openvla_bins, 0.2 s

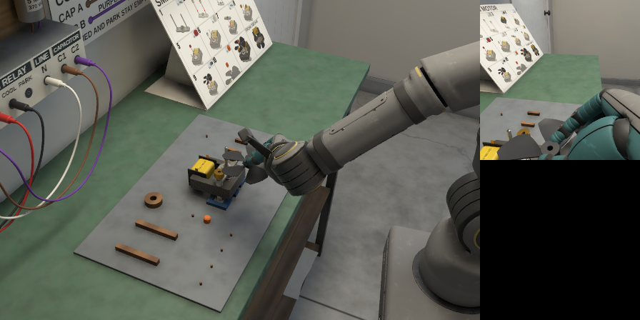R 21 -4 949, -62 26 74, 56 -52 65, 5, tips 13 28 104, 13 53 105, 6 38 53. Base. Camera 1608, 3 -77 -63

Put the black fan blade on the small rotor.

128 128 128 128 128 128 0 128 128 128 128 128 128 128 128 128 128 128 128
